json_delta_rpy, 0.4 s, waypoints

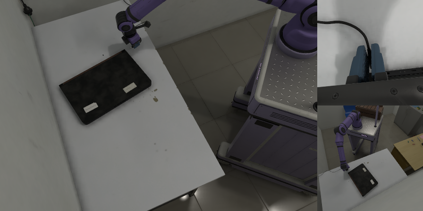R 985 75 41, -12 -18 -98, -84 54 1, 9. Camera 507 913 1138, 18 -43 -88, -93 -37 -1

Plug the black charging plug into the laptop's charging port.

{"arm": {"position": {"x": -14.6, "y": 20.4, "z": -17.8}, "grip": 0.00}}
